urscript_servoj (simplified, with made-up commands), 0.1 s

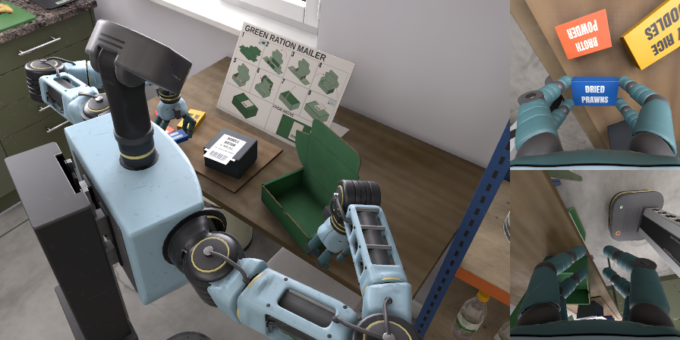R joints 105 74 -103 133 -81 77 60, 359 -200 987, 1 21 -98, -100 4 0, 23, tips 19 -20 131, 19 19 131, -19 19 131, -19 -20 131. L joints 99 109 -109 126 -98 83 15, 305 441 914, 0 0 -100, 100 -3 0, 60, tips 19 38 131, 19 -38 131, -19 -38 131, -19 38 131. Torso joints 705. Base. Camera -134 -633 1815, 42 61 -68, 83 -56 1
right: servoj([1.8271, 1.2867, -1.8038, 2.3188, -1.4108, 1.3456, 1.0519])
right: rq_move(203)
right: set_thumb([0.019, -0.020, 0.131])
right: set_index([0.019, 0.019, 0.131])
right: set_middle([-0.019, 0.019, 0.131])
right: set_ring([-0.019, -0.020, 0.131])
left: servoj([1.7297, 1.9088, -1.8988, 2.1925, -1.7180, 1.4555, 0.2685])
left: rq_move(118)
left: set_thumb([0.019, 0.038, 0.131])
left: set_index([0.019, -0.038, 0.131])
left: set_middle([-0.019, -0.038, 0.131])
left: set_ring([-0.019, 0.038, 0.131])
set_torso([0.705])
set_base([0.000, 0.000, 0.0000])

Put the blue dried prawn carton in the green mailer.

right: servoj([1.8268, 1.2848, -1.8037, 2.3172, -1.4090, 1.3458, 1.0521])
right: rq_move(202)
right: set_middle([-0.019, 0.020, 0.131])
right: set_ring([-0.019, -0.019, 0.131])
left: servoj([1.7314, 1.9090, -1.8906, 2.1919, -1.7116, 1.4649, 0.2664])
left: rq_move(152)
left: set_thumb([0.019, 0.029, 0.130])
left: set_index([0.019, -0.024, 0.129])
left: set_middle([-0.019, -0.023, 0.129])
left: set_ring([-0.019, 0.023, 0.129])
